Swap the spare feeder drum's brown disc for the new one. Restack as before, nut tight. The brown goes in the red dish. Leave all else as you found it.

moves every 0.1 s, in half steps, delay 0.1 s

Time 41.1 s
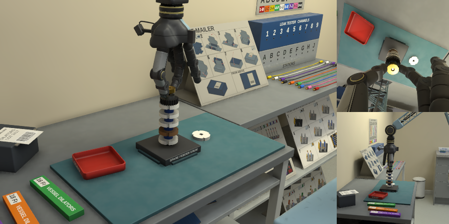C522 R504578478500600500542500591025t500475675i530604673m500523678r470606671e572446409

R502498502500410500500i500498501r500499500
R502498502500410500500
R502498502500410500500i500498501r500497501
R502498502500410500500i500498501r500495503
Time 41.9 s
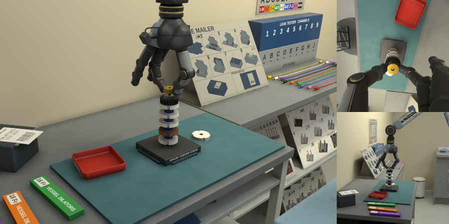C522 R504578478500600500422500563025t500475675i530600674m500523678r470600674e577446414

R502496502500410500500
R502494502500410500500
R502494502500410500500e521502516
R502494502500410502500
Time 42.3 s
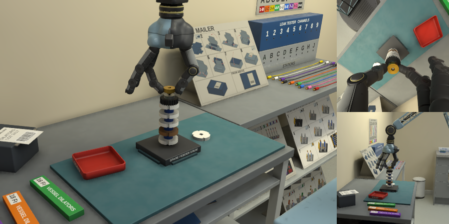C522 R504578478500600500400500502025t500475675i530600675m500523678r470596676e580446417

R502494502500410502500
R502494502502410500500
R502494502502410500500
R502494502500410500500
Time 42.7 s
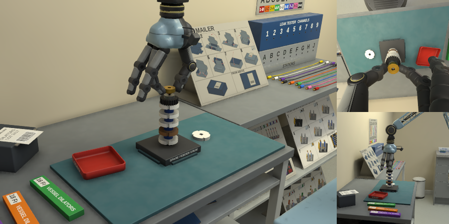C522 R504578478500600500420500440025t500476675i530600675m500524678r470596676e584447420

R502494502500410500500
R502494502502408500500i500499500m500470486r500499500
R502496500502406500500
R502498500500406500500
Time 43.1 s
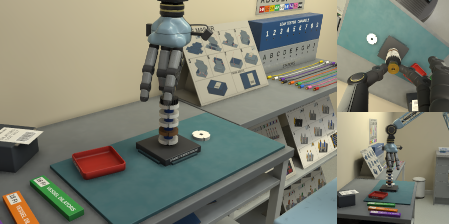C522 R504577478500600500484500401024t500476675i530599675m500524678r470595676e588448425

R502498502500408500500i500497501m500471487r500499500
R502498500500432500500
R502500500500468500500
R500500500500492500500
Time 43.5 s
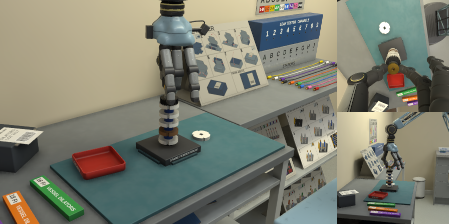C522 R504577478500600500539500408024t500476675i530596676m500524678r470594676e591450428

R502500500
hold
R504488500
R506468499
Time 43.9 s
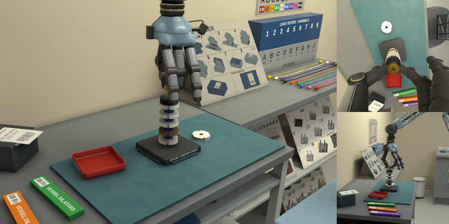C522 R504577478500600500540500408024t500476675i530596676m500524678r470594676e591449428

R512462497500522500500
R519474494500556500500
R523488492500580500500
R527490490500586498500
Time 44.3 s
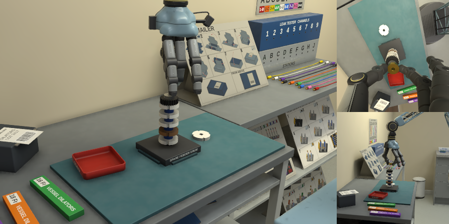C522 R507571478500600500522500403024t500476675i530596676m500524678r470594676e592447422

R529488491498586498500
R527490490498586500500
R527492492500584500500
R527494492500584500500
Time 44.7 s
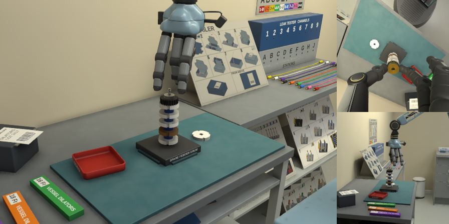C522 R512569476500600500460500408024t500476675i530596676m500524678r470594676e591443413

R529498491500586498500
R531502491498586498500
R531502491500584500500
R531504491500584500500
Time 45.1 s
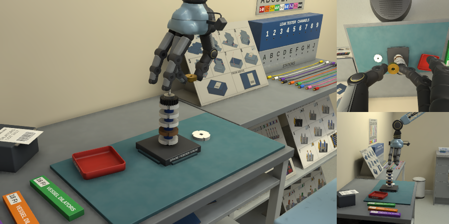C522 R518568474500600500414500449024t500476675i530596676m500524678r470594676e591441406

R531502491500586500500
R531504491498586500500
R529506491500586500500
R527512492500586500500
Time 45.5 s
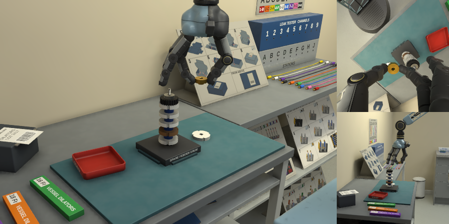C522 R525569472500600500402500518024t500476675i530596676m500524678r470594676e592440399

R525516492500586500500
R525518494500584500500
R527518492500584500500t500517494i500499501m500470487
R525516492500586500500
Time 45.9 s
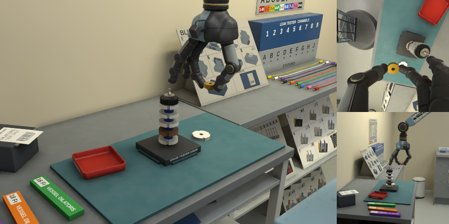C522 R531573470500600500431500572024t500476675i530596676m500524678r470594676e593439396

R523518492498586500500
R518522496498586500500
R512526497500584500500
R506528499500582500500e499502516
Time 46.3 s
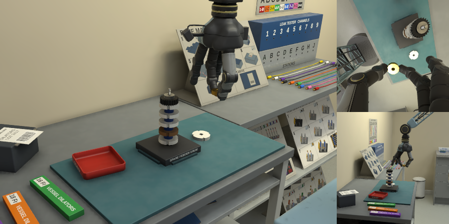C522 R535577469500600500479500598024t500476675i530595677m500524678r470594676e593439396

R504528498500582500500
R504530500500582500500
R502530496500582500500
R502530498502584500500
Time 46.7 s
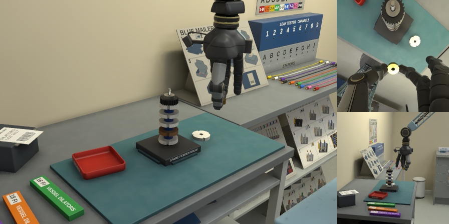C522 R536583469500600499539501592024t500476675i530595677m500524678r470594676e592440399

R504546500500570500500
R502578500500536500500
R500604500500510500500
R498606500
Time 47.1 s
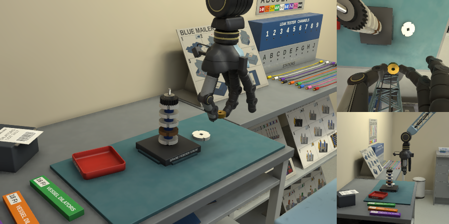C522 R537597468500600499576500565024t500476675i530595677m500524678r470594676e585443410

R500596498
R500578500e470530562
R500560500
R502540500
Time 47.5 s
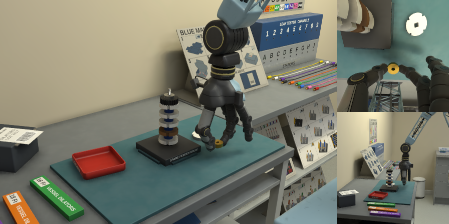C522 R537615468500600499576500565024t500476675i530595677m500524678r470594676e579450424

R500524498
R500510500
hold
hold
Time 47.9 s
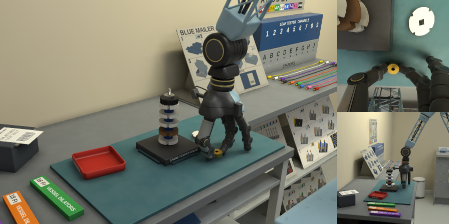C522 R537619468500600500576500565024t500476675i530595677m500523678r470594676e577451425

R500504500500502500500t500510497m500483494
Rt500501500m500498500
R500502500t500499500m500501500
hold
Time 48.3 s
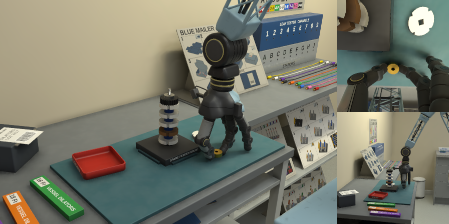C522 R537619468500600500577500564027t500474676i530595677m500524678r470594676e577451425

Rt500499500m500501500
R500496500t500499500m500501500
R500480500t500495500m500505500
R498458502t500491500i500515492m500508500r500514493
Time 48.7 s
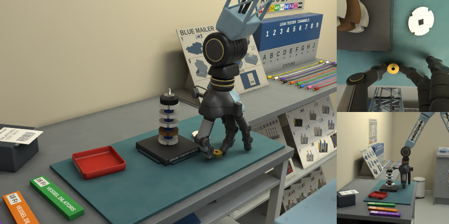C522 R537618468500600500577500564031t500473676i530595677m500527678r470594676e578450424

R483434506t500488500i500521488m500510500r500517491
R467416511t500489500i500520487m500510500r500521488
R451410514i500515488m500506500r500518488
R444408515i500509492r500513490
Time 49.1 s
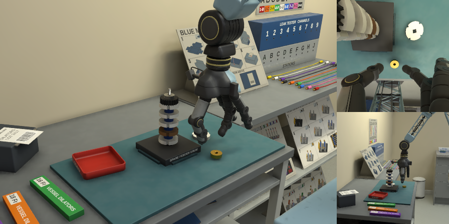C522 R531602470500600500577500564053t500461676i530615665m500538678r470617664e582445414

R442410517i500511491r500507494
R440410517r500504496
R440412517i500508493r500504496
R436412518i500504497e501498494
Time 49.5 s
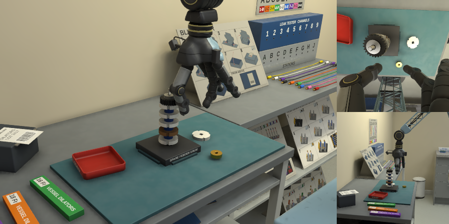C522 R518583474500600500577500564056t500459676i530623658m500538678r470621660e582443408

R434414520r500505496
R436426520
R449478513r500504497
R467532509r500501499
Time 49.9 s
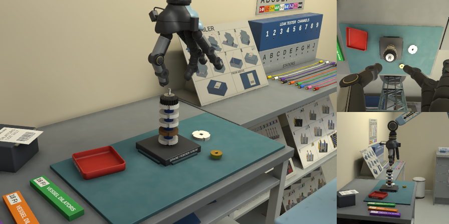C522 R506569478500600500577500564056t500459676i530625657m500538678r470625656e580444409

R485562507
R496560502
R500546498
R500528500
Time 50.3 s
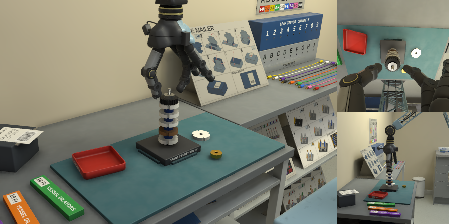C522 R504581478500600500577500564056t500459676i530625657m500538678r470623658e576447416

R500514502
hold
hold
hold
R502504500t500503500m500496500
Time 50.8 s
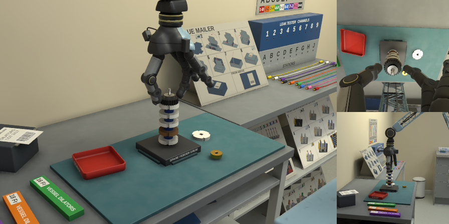C522 R504583478500600500577500564056t500459676i530625657m500538678r470623658e575447416

R502506500t500507500m500493500
Rt500510500m500490500
Rt500504500m500499500
Rt500504499i500498502m500493498r500500499
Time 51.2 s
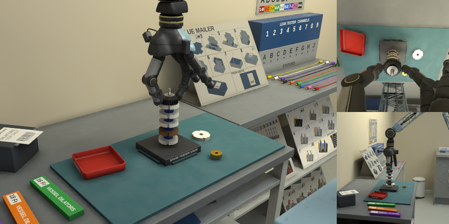C522 R504584478500600500577500564046t500464676i530625656m500533678r470623658e575447417

R502498500t500509497i500493506m500485495r500497503
R502482500t500514496i500493506m500477493r500493505
R500462500i500492506r500492506
R500446498t500515496i500492506m500478493r500492506
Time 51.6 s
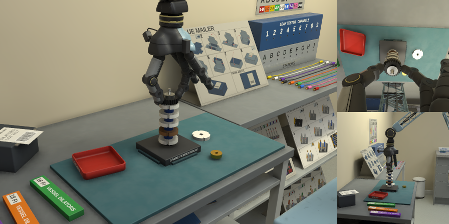C522 R504581478500600500577500564043t500465676i530619662m500531677r470617663e576446415

R498440496i500492506r500492505
R484440476i500492505r500492505
R470450451i500492505r500492505
R454474430i500492505r500492505
